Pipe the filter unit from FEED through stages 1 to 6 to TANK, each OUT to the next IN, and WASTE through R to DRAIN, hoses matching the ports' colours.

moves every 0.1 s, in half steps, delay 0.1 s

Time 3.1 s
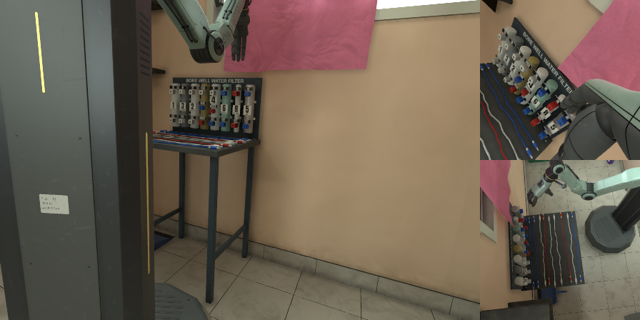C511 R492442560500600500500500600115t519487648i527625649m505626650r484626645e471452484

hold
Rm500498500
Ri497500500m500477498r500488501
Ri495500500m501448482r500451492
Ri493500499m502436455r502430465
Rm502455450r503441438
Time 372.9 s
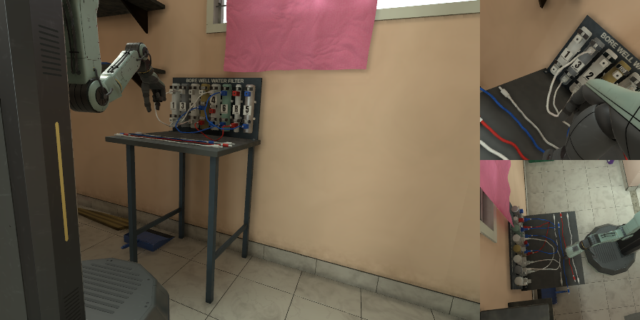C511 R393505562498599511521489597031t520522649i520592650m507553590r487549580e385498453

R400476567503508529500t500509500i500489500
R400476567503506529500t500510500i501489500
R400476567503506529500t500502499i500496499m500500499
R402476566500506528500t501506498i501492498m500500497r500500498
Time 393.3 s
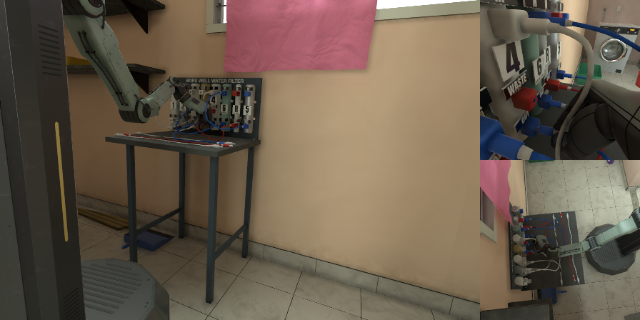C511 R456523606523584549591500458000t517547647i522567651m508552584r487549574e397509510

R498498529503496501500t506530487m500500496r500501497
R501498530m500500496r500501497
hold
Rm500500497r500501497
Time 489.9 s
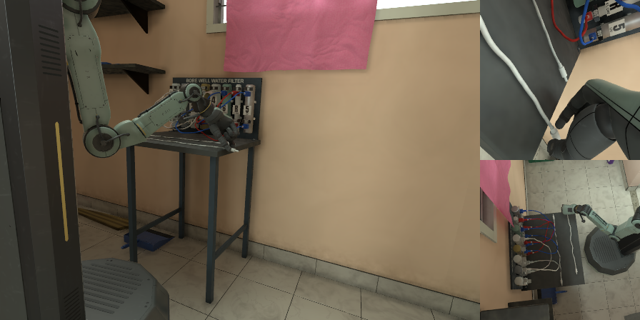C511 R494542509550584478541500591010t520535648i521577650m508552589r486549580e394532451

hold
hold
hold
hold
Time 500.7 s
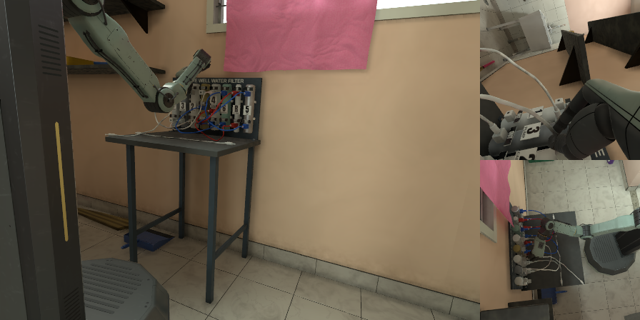C511 R425480621501573569414466538000t522543649i523563650m508552583r486549574e421497513

R514504524m500500496r500501497
hold
Rm500501497r500501497
hold
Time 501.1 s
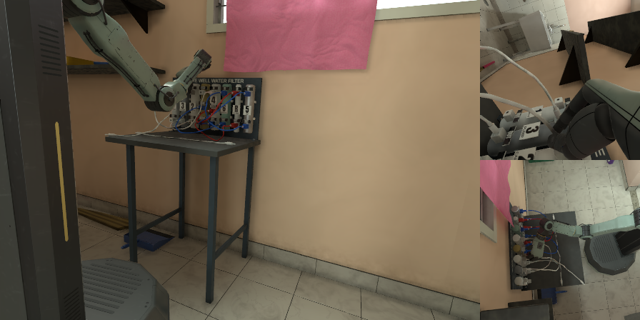C511 R425480622501573568414466538000t523543649i523564650m508552577r486550569e421497514

hold
R509504508m500501499r500501498
R503504498
R501502495
R499502491
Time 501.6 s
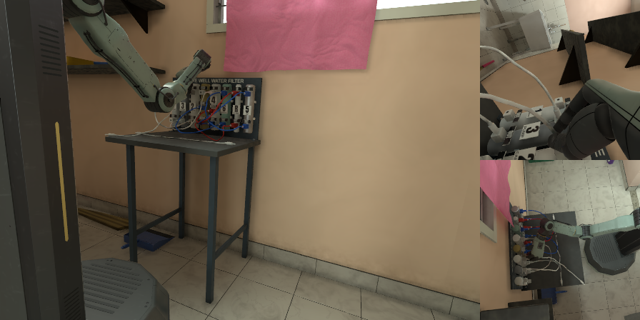C511 R425480621502572569414466538000t521544649i522564650m508554576r486551567e421498513

hold
R500500493
hold
hold
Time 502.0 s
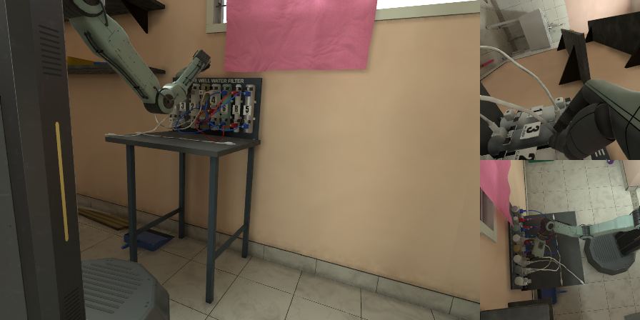C511 R425481621502572569414466538000t520544648i522564650m508554576r486551567e420499512

hold
Rt503527489i505474487m500500503r500499503
R499500491t501510497i502493496m500498508r500499506
R498498489t500498500i500506499m500499509r501496509
R497490483t500496501i499507500m500500507r500497508
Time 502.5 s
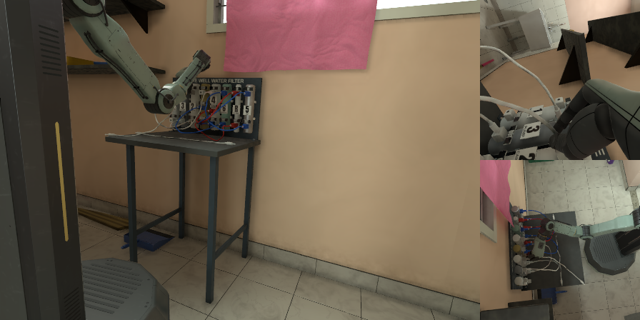C511 R425481620502572569414466538000t519544648i522566650m508552582r486550572e420499512

R496480477i498506500m499501506r500499507
R499466466t500497500m500500503
R496456454499500503500t500499500i500501500m500500502
R478452439492502509500i500499500m500500501
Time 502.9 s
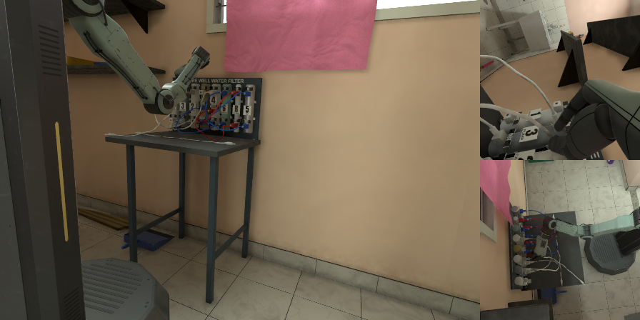C511 R424475614502572569414466538003t519540649i521573650m508553588r487548580e421500511

R458456427483504519500t500501500
R435468424474506527500
R419486424466508533500
R411498426463510535500
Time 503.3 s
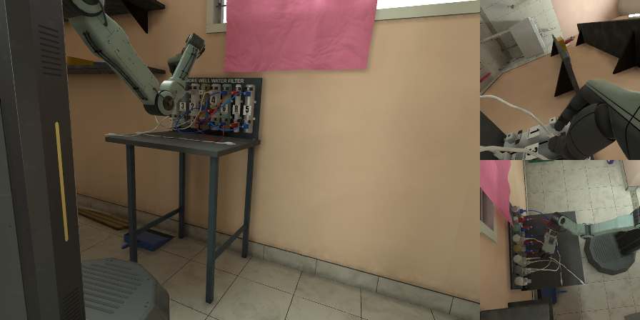C511 R413467598493581559422459547002t519541649i521572650m508553589r487548580e419502509

R410506427462514534500
R409520430459516533500
R410538436457516534500
R415560445458516531500
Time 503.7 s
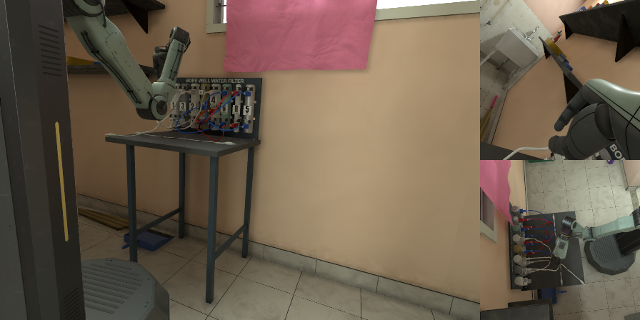C511 R393471582477590536439457567002t519541649i521572650m508553589r487548580e411508506

R423576454458518527500
R430588462457516522500
R435596468460516518500
R442604476462516515500
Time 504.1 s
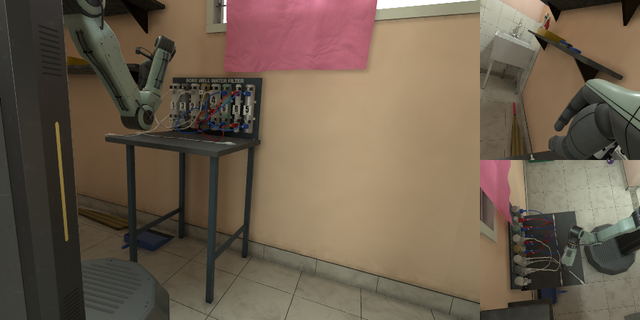C511 R375488571462592511456471585002t519541649i521572650m508553589r487548580e399519495

R447608480463514512500
R448608482463514508500
R446610483464514505500
R446610483465514504500
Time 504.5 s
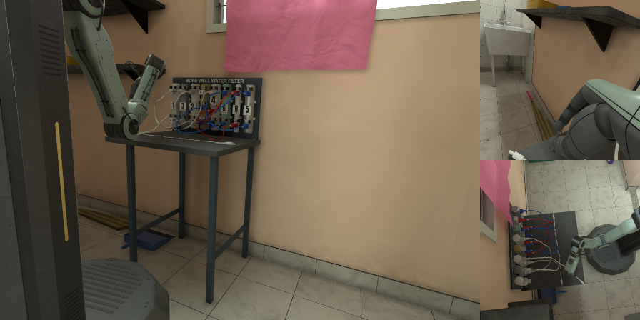C511 R363512566454588490468495595002t519541649i521572650m508553589r487548580e391525483

R451602482468514500500
R470562487481508499500
hold
hold
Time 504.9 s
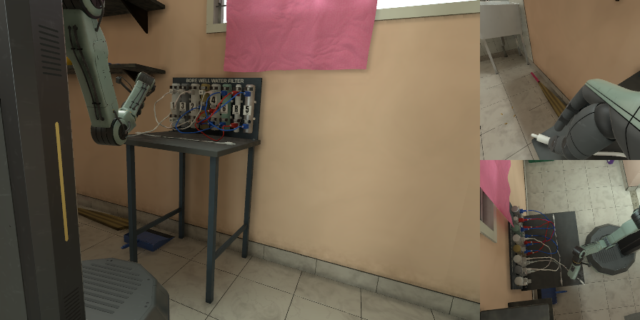C511 R354529562452585477475513596002t519541649i521572650m508553589r487548580e387528477

hold
R496522500t500502500i500499500
R493544500t500504499i500497499
R495546499500502500500t501515496i502486496m500500498r500501497
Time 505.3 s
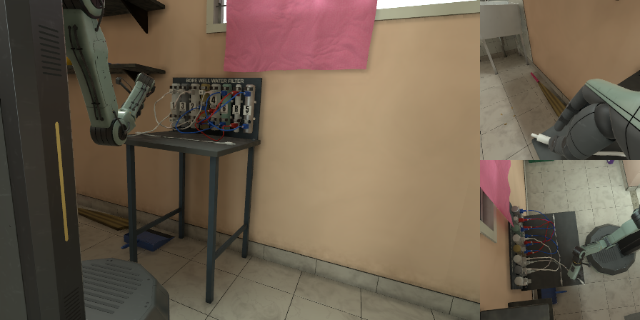C511 R354532562452585477475512596001t519542649i521571650m508553589r487548580e387529474

R497534499t500501500i500498500m500500501r500501500
R492522498t501509497i501492497m500500499r500500499
R485510497t500495502i499504502m500500501r500500501
R483504507502506499500i499504502
